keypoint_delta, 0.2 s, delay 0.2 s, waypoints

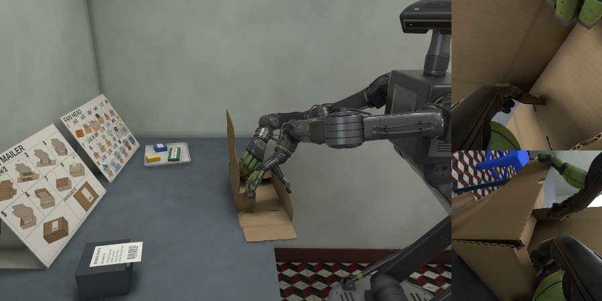R 60 560 1215, -63 78 -6, 6 -2 -100, 46, tips 15 18 124, 20 82 125, 4 76 125, -13 72 122, -27 73 109. L 133 550 1021, 9 90 -44, 99 -3 14, 96, tips 15 19 118, 23 -118 117, -2 -114 120, -13 -108 121, -28 -106 101. Base. Camera 605, -1 36 93, 100 2 0

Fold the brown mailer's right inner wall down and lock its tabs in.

R498505505503500490501502518t500503499i501495500m500495499r500500500l500500500 L499506500506494498506502500t500504499i498502501m506496498r500492495l500495496 B500500500
